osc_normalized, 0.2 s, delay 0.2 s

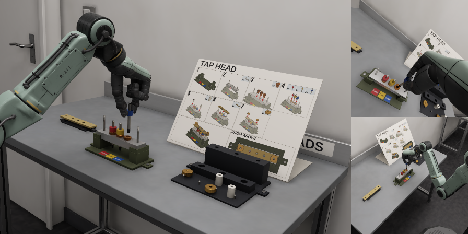R 588 -42 151, 6 1 -100, 99 11 6, 6, tips 19 39 149, 21 75 150, 8 54 76, -13 52 68. Camera -70 -858 453, 69 66 -29, 71 -71 6

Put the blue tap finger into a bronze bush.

[0.000, 0.000, 0.000, 0.000, 0.000, 0.000, 1.00, 0.000, 0.000, 0.000, 0.000, 0.000, 0.000, 0.000, 0.000, 0.000, 0.000, 0.000, 0.000]
